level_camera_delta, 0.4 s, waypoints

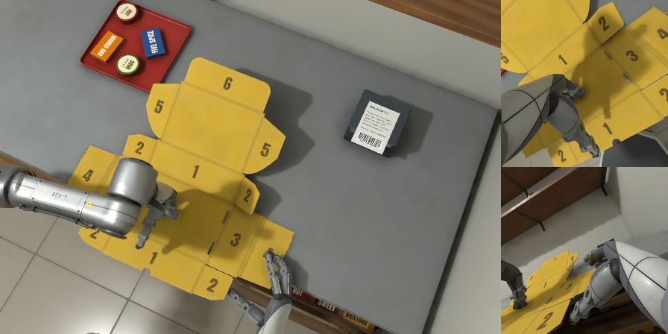R -9 1232 230, -50 25 83, 71 -43 56, 104, tips 9 -10 133, 25 113 135, 6 112 136, -11 113 131. L -215 1204 332, -22 84 -49, -34 -54 -77, 104, tips 9 10 133, 25 -111 135, 6 -110 135, -11 -113 131. Base. Camera 1253, -1 93 37, 100 1 0

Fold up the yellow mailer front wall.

R462462519500500500499t500500500i500499500m500499500r500500500 L498512498497500502500t500500500i500498499m501496500 B500500500
